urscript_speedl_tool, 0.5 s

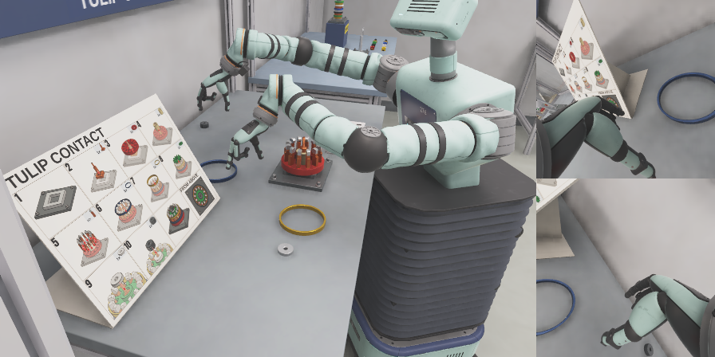R -156 404 1080, 0 100 -3, -100 0 3, 43, tips 13 1 105, 13 77 105, 5 37 63. L -58 480 891, -1 100 3, 83 -1 56, 60, tips 13 10 103, 13 -87 104, 5 -36 63. Base. Camera 563, 0 51 86, 100 -1 0

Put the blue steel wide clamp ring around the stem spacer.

speedl(in_tool([0.083, 0.036, 0.166, 0.19, 0.64, -0.91]), a=5) # right
rq_move(120) # right
set_thumb([0.000, 0.000, 0.000]) # right
set_index([0.000, 0.000, 0.000]) # right
set_middle([0.000, 0.000, 0.000]) # right
speedl(in_tool([0.099, -0.053, 0.091, -0.01, 0.73, 0.06]), a=5) # left
rq_move(118) # left
set_thumb([0.000, -0.023, 0.002]) # left
set_index([0.000, 0.011, 0.002]) # left
set_middle([0.000, 0.000, 0.000]) # left
set_base([0.000, 0.000, 0.000])
